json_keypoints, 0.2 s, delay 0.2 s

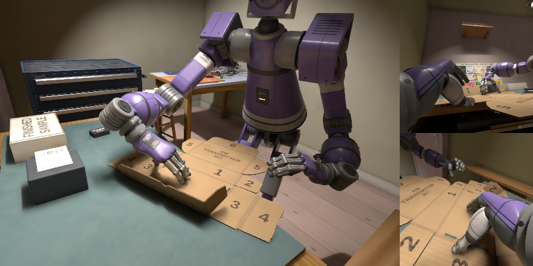R 481 -78 30, -36 4 -93, -7 100 7, 96, tips 16 -12 123, 21 106 124, 3 105 126, -12 107 122. L 318 174 55, 51 -79 -35, -55 1 -83, 42, tips 15 -18 124, 21 -75 125, 4 -75 125, -12 -76 122. Base. Camera 917 334 419, -74 -53 -41, -60 80 5
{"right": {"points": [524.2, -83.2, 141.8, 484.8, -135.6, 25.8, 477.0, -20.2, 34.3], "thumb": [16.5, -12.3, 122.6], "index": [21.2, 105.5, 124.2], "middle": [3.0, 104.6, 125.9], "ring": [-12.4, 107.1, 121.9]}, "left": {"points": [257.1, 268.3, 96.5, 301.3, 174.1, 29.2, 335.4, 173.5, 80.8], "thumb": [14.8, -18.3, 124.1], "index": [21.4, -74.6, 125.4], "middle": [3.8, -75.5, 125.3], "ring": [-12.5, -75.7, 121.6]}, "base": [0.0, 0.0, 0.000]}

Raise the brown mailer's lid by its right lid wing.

{"right": {"points": [532.2, -87.0, 124.8, 480.8, -133.0, 13.0, 475.6, -26.8, 22.7], "thumb": [14.7, -7.9, 123.1], "index": [21.1, 105.7, 124.6], "middle": [0.4, 99.0, 127.0], "ring": [-12.5, 106.2, 122.0]}, "left": {"points": [261.2, 213.5, 67.0, 304.5, 118.2, 0.7, 338.4, 117.6, 52.4], "thumb": [14.7, -18.2, 124.1], "middle": [3.7, -75.3, 125.2], "ring": [-12.5, -75.5, 121.6]}, "base": [-0.2, 0.1, 0.000]}
